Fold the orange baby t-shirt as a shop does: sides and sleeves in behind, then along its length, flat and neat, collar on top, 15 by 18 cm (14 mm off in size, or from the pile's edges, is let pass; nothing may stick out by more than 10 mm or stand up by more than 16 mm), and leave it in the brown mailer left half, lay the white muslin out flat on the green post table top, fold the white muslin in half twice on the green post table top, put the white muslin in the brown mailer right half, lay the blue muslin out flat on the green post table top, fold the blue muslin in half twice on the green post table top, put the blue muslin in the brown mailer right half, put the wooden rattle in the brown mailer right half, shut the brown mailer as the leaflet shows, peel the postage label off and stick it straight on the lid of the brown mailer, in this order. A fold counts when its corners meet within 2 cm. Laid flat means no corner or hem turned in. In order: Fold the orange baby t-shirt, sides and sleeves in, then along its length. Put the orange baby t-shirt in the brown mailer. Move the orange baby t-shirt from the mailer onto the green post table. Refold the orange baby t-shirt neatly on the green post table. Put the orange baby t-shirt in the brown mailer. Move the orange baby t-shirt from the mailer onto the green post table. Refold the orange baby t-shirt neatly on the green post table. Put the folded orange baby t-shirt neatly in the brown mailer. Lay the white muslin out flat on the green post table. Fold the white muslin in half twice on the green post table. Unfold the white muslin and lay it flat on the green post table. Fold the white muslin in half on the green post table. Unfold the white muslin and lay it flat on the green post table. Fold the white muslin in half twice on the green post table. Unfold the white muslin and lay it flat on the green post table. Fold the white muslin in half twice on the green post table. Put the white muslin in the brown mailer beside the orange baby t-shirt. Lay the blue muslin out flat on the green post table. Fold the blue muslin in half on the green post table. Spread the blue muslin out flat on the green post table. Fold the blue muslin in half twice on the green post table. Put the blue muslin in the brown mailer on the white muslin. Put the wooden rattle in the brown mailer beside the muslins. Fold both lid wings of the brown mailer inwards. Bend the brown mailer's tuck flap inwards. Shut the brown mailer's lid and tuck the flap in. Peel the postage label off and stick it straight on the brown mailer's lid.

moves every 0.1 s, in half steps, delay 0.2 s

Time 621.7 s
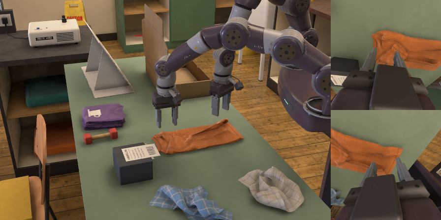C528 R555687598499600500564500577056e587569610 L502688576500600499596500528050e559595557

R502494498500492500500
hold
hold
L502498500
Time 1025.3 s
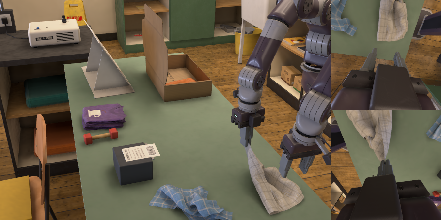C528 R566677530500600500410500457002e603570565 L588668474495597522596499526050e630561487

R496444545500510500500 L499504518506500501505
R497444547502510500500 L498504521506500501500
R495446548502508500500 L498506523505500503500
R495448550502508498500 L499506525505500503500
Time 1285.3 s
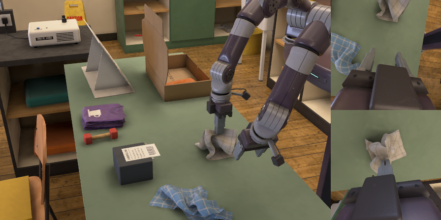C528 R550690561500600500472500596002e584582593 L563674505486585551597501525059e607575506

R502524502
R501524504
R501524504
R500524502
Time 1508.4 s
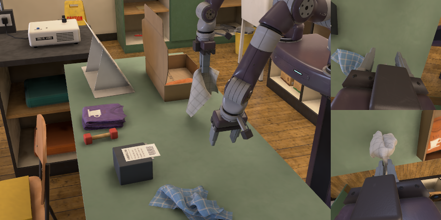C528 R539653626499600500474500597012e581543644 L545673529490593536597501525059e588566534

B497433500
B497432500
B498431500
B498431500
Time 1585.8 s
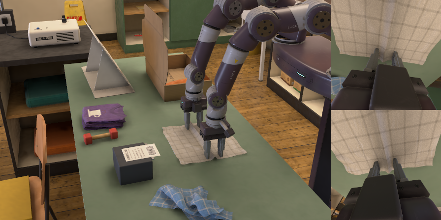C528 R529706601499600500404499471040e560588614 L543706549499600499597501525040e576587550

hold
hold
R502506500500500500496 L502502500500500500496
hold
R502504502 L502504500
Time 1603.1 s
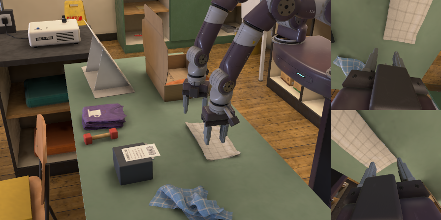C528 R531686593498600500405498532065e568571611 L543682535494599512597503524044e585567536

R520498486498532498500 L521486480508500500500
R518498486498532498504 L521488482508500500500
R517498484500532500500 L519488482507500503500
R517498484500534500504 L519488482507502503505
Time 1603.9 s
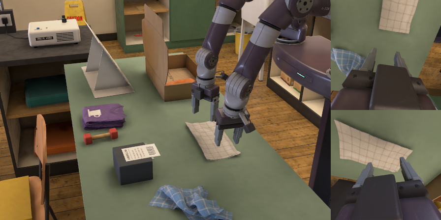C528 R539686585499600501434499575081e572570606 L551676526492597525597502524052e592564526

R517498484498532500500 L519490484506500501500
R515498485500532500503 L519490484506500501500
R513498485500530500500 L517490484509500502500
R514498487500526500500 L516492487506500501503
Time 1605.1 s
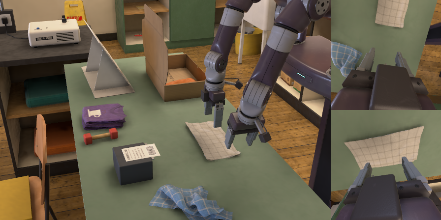C528 R545686578499600500475499597088e575570602 L558673518490593536597502524060e597563518

hold
R503500504
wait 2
R500498502
hold
R500504502
R502512500
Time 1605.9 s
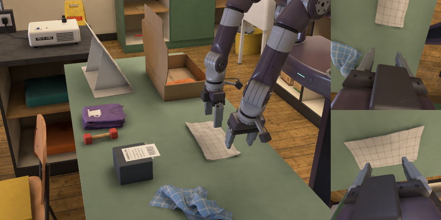C528 R545686578499600500474499597088e575570602 L558673518490593536597502524060e597563518

R502522500
R504532497
R504540497
R504544497
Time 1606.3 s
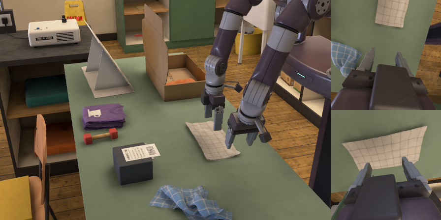C528 R545691577499600501474499597088e574574600 L558673518490593536597502524060e597563518

R502544498
R500542502
R500536502
R500526502
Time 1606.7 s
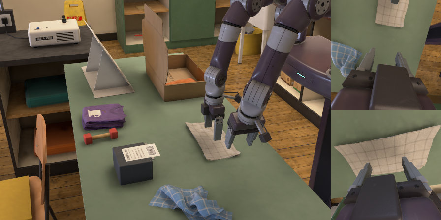C528 R546701577500600501474499597088e572583598 L558673518490593536597502524060e597563519

R502516502
hold
hold
hold
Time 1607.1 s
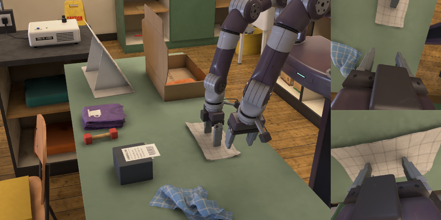C528 R546705576499600501474499597088e571587597 L558673518490593536597502524060e597563519

R501500504
R503502504
R503504504
R502504502
R502506502
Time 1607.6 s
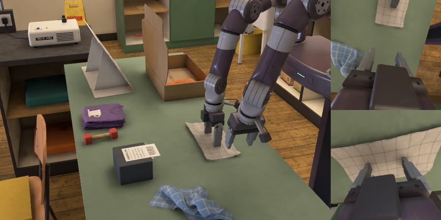C528 R546706577499600500474499597088e571587597 L558673518490593536597502524060e597563518

R501506504500498500503
R501504504500498500497
hold
hold
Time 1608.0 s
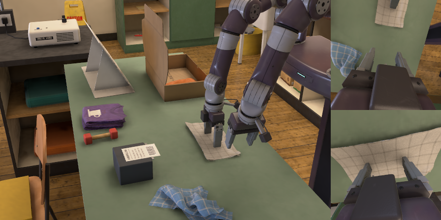C528 R546706577499600499474500596085e571587598 L559673518490593536597502524060e597563518

R503506504
R503504504502500500494
hold
hold
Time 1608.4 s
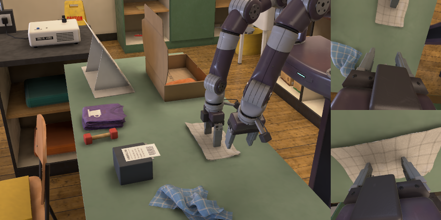C528 R546706577499600500474500596079e571587597 L559673518490593536597502524060e597563518

R503506504
R503504504500500500496
hold
hold
hold
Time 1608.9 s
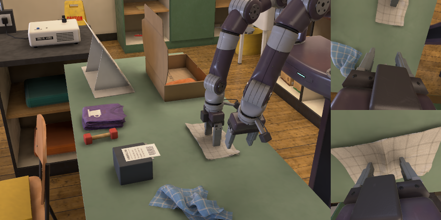C528 R546706577499600499474500596075e571587598 L558673518490593536597502524060e597563518

R503506504502500500494
hold
R503504504 L500498502
hold
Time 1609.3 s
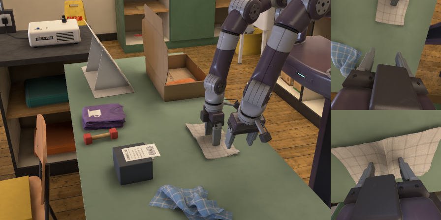C528 R546706577499600500474500596069e571587597 L559673518490593536597502524060e597563518

R503504504500500500495
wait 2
R503506504
R503506504502502500495
R503504504
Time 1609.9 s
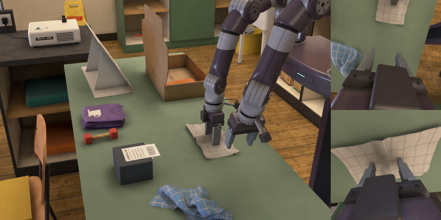C528 R546706576499600500474500596064e571587598 L558673518490593536597502524060e597563518

R503504504500500500500
hold
R503506504502500500495
hold
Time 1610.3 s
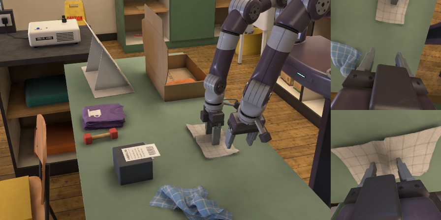C528 R546706576499600499474500597059e571587598 L558673518490593536597502524060e597563518

R503504504
hold
R503504504500500500495
hold
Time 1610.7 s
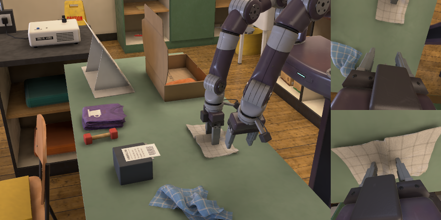C528 R546706576500600500474500597054e571587597 L558673518490593536597502524060e597563518

hold
R503506504
R503506504502500500495
hold
hold
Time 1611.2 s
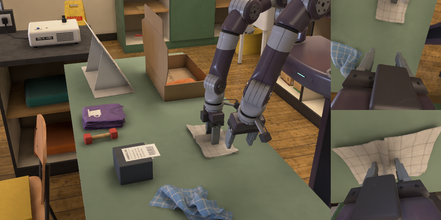C528 R545706576499600500474500597045e571587597 L559673518490593536597502524060e597563518

R503504506
R503504506500500500495
hold
R505506503
hold
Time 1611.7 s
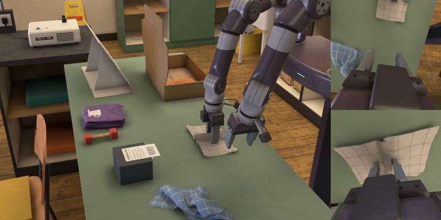C528 R545706576499600500474500597040e571587598 L558673518490593536597502524060e597563518

R503504504500500500494
hold
hold
R503506504
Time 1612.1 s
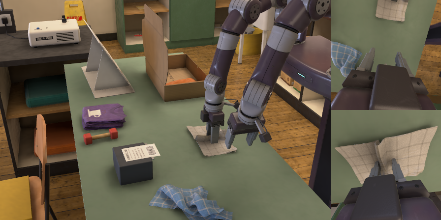C528 R546706576499600500474500597034e571587597 L558673518490593536597502524060e597563518

R503506504500498500495
hold
R503504504502500500500
hold
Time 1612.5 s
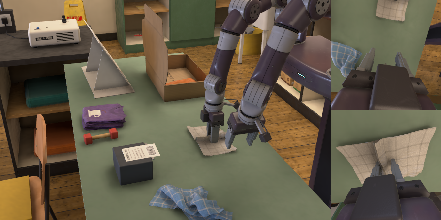C528 R546706576499600500474500596029e571587597 L558673518490593536597502524060e597563518

R503506504500500500495
hold
hold
R505504503
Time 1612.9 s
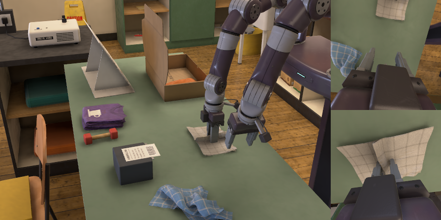C528 R546706576499600500474500597025e571587597 L558673518490593536597502524060e597563518

R505504503500500500495
hold
R503506504
hold
hold
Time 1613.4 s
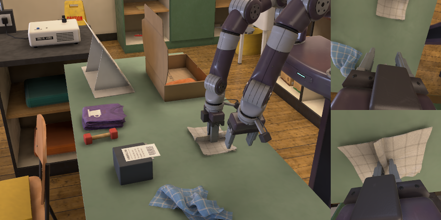C528 R546706576499600500474500597020e571587597 L558673518490593536597502524060e597563518

hold
R503502506500500500497
R503500506500500500508
R503500504502500500497
R503502504
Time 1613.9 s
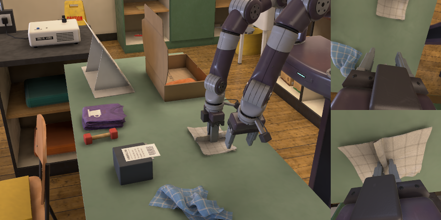C528 R546706577499600500474500597017e571587597 L558673518490593536597502524060e597563518

R503502504500500500497
hold
R503504504500500500497
hold
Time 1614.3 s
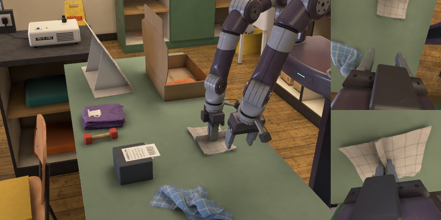C528 R546706577499600500474500597012e571587597 L558673518490593536597502524060e597563518

R503504504500500500503
hold
R502504502500500500497
hold
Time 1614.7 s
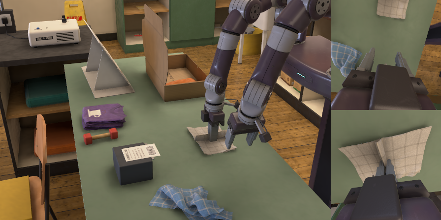C528 R546706577499600500474500597011e571587597 L558673518490593536597502524060e597563518

R503502504
hold
R503504504500500500497
hold
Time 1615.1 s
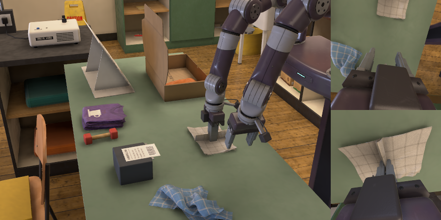C528 R546706577499600500474500597007e571587597 L558673518490593536597502524060e597563518

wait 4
R502502502
hold
hold
hold
R503500504
R503496504
R502490502
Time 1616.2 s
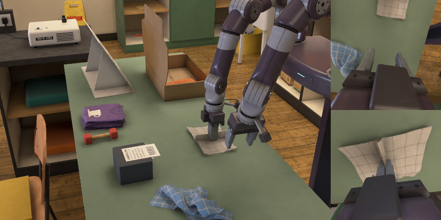C528 R546706577499600500474500597006e571587597 L558673518490593536597502524060e597563518

R502484500
R502480502
R502480502
R500480502
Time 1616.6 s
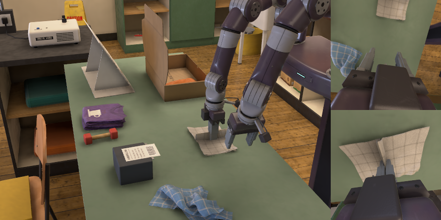C528 R546703577499600500474500597006e572584598 L558673518490593536597502524060e597563519

R500480502
R500480502
R502480502
R502482502
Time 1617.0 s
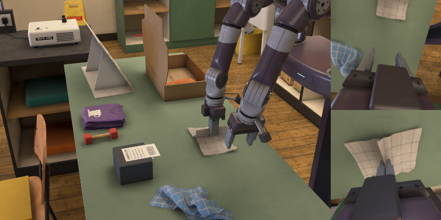C528 R546699577499600500474500597006e573581598 L558673518490593536597502524060e597563518

R500484502
R500486502
R502490502
R502494502
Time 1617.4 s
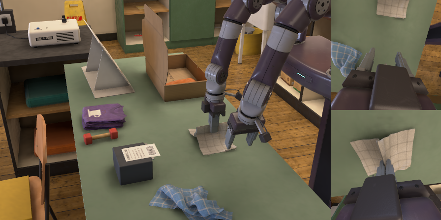C528 R546696577499600500474500597006e573578599 L558673518490593536597502524060e597563518

hold
hold
R500492502
R500484502
R500480502
